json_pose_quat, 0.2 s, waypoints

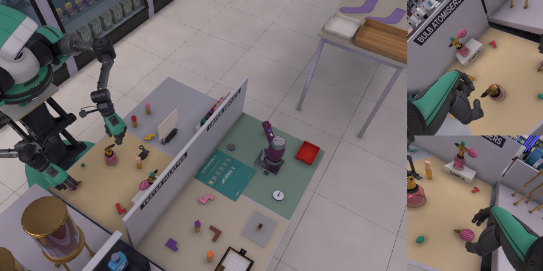R 569 -254 62, -1 22 -97, 100 -5 -2, 48, tips 15 15 124, 24 78 125, 6 78 125, -10 40 66, -22 39 60. L 616 -7 132, -18 -2 -98, -96 20 17, 13, tips 18 -27 106, 17 -67 108, 6 -44 74, -10 -40 66, -21 -39 60. Base. Camera 1459 -640 1397, -32 54 -78, 84 54 3
{"right": {"position": [0.569, -0.254, 0.062], "rotation": [0.084, -0.722, -0.683, -0.076], "gripper": 0.048, "thumb": [0.015, 0.015, 0.124], "index": [0.024, 0.078, 0.125], "middle": [0.006, 0.078, 0.125], "ring": [-0.010, 0.040, 0.066], "little": [-0.022, 0.039, 0.060]}, "left": {"position": [0.616, -0.007, 0.132], "rotation": [0.077, 0.630, -0.771, -0.048], "gripper": 0.013, "thumb": [0.018, -0.027, 0.106], "index": [0.017, -0.067, 0.108], "middle": [0.006, -0.044, 0.074], "ring": [-0.010, -0.040, 0.066], "little": [-0.021, -0.039, 0.060]}, "base": [0.000, 0.000, 0.000]}

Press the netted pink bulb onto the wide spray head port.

{"right": {"position": [0.568, -0.255, 0.047], "rotation": [0.084, -0.720, -0.685, -0.076], "ring": [-0.010, 0.041, 0.066], "little": [-0.021, 0.039, 0.059]}, "left": {"thumb": [0.017, -0.027, 0.106], "ring": [-0.010, -0.040, 0.065]}}
